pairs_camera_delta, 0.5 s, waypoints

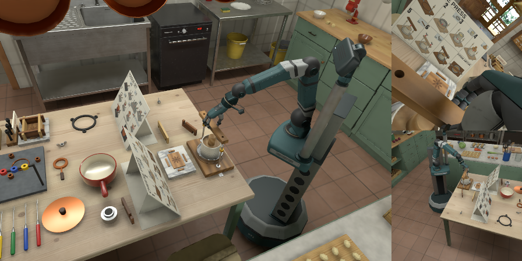R 92 -26 1467, -8 69 72, -96 14 -24, 32, tips 15 23 125, 21 69 125, 5 72 125. Base. Camera 1201, 8 -73 -68

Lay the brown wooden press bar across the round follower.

position x=+0 y=+5 z=+4 grip=-13 thumb thumb_x=+1 thumb_y=+12 thumb_z=-3 index index_x=+0 index_y=-5 index_z=-1 middle middle_x=-1 middle_y=-2 middle_z=+0 | base forward=+0 left=+0 turn_left=+0.0
